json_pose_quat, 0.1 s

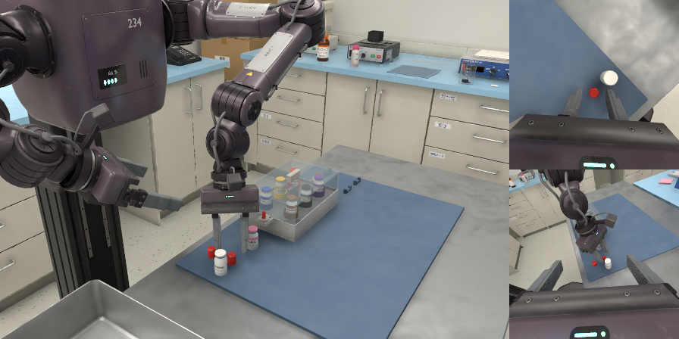R 351 -143 1072, 19 84 -51, 95 -28 -11, 110. L 402 -9 895, 20 -23 -95, -77 -64 0, 40. Base. Camera 868 -600 1420, -52 74 -43, 82 57 0
{"right": {"position": [0.351, -0.143, 1.072], "rotation": [0.333, -0.713, -0.497, -0.365], "gripper": 0.110}, "left": {"position": [0.402, -0.009, 0.895], "rotation": [0.064, 0.894, -0.420, 0.139], "gripper": 0.040}, "base": [0.000, 0.000, 0.000]}

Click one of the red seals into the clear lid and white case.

{"left": {"position": [0.402, -0.009, 0.882], "rotation": [0.064, 0.894, -0.420, 0.141], "gripper": 0.031}}
